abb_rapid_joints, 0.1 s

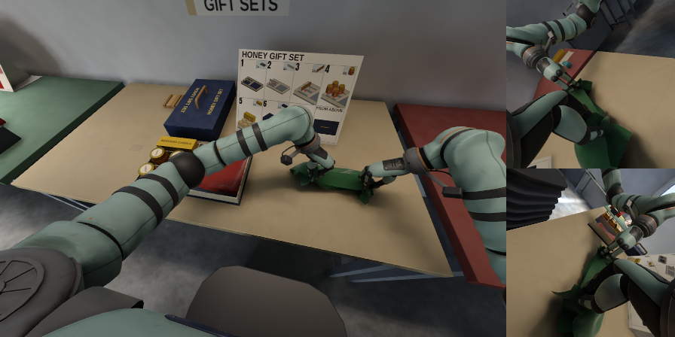R joints 37 47 -10 102 122 -112 -14, 472 -235 68, 1 0 -100, 7 100 0, 0, tips 13 27 105, 17 40 105, 2 39 105. L joints 69 17 -46 83 99 -88 -4, 480 -92 67, 1 0 -100, 6 100 0, 0, tips 14 -27 104, 18 -40 105, 3 -37 105. Torso joints 202. Base. Camera 163 17 512, 56 16 -81, 22 -97 -4
T_ROB_R: MoveAbsJ [36.7,47.4,-9.9,102.2,122.1,-112.4,-13.8], vmax, fine, tool0;
T_ROB_R: g_MoveTo 0.0;
T_ROB_R: Set_thumb [12.7,27.0,104.6];
T_ROB_R: Set_index [17.1,39.9,104.7];
T_ROB_R: Set_middle [2.1,39.1,105.1];
T_ROB_L: MoveAbsJ [68.6,17.4,-46.3,83.3,98.7,-88.1,-3.8], vmax, fine, tool0;
T_ROB_L: g_MoveTo 0.0;
T_ROB_L: Set_thumb [13.5,-27.0,104.4];
T_ROB_L: Set_index [18.0,-39.7,104.7];
T_ROB_L: Set_middle [3.0,-37.4,105.0];
Set_torso [201.6];
Set_base [0.0,0.0,0.0];

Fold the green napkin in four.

T_ROB_R: MoveAbsJ [31.0,47.6,-8.9,107.6,120.2,-110.4,-13.9], vmax, fine, tool0;
T_ROB_R: Set_thumb [14.9,47.7,97.3];
T_ROB_R: Set_index [16.2,27.3,98.9];
T_ROB_R: Set_middle [3.9,33.6,102.0];
T_ROB_L: MoveAbsJ [65.1,18.6,-48.2,89.5,95.8,-86.9,-0.5], vmax, fine, tool0;
T_ROB_L: Set_thumb [15.4,-54.0,93.0];
T_ROB_L: Set_index [14.6,-21.8,94.4];
T_ROB_L: Set_middle [4.7,-29.1,100.0];
